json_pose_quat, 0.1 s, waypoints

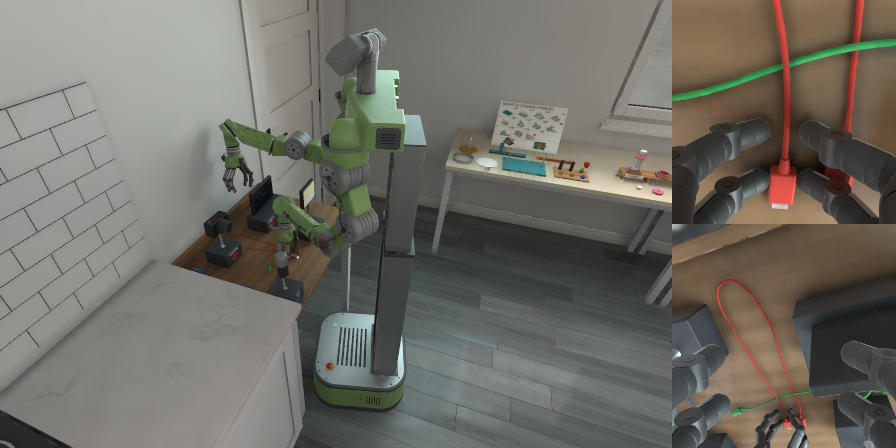R 584 -239 226, -9 23 -97, -51 -84 -15, 73, tips 18 -45 147, 18 45 146, -18 45 146, -18 -45 147. L 337 -46 15, 0 0 -100, -28 -96 0, 18, tips 18 17 146, 18 -17 146, -18 -17 146, -18 17 146. Base. Camera 12 1192 1111, 8 -80 -60, -100 -9 0
{"right": {"position": [0.584, -0.239, 0.226], "rotation": [0.099, -0.957, 0.261, 0.076], "gripper": 0.073, "thumb": [0.018, -0.045, 0.147], "index": [0.018, 0.045, 0.146], "middle": [-0.018, 0.045, 0.146], "ring": [-0.018, -0.045, 0.147]}, "left": {"position": [0.337, -0.046, 0.015], "rotation": [0.001, 0.990, -0.141, -0.001], "gripper": 0.018, "thumb": [0.018, 0.017, 0.146], "index": [0.018, -0.017, 0.146], "middle": [-0.018, -0.017, 0.146], "ring": [-0.018, 0.017, 0.146]}, "base": [0.000, 0.000, 0.000]}

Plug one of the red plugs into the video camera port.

{"right": {"position": [0.585, -0.240, 0.225], "rotation": [0.101, -0.958, 0.258, 0.072], "thumb": [0.018, -0.044, 0.147], "index": [0.018, 0.045, 0.147], "middle": [-0.018, 0.045, 0.147]}, "left": {"position": [0.336, -0.045, 0.011], "rotation": [0.006, 0.990, -0.141, -0.002], "gripper": 0.006, "thumb": [0.018, 0.010, 0.146], "index": [0.018, -0.011, 0.146], "middle": [-0.018, -0.017, 0.147], "ring": [-0.018, 0.015, 0.147]}}
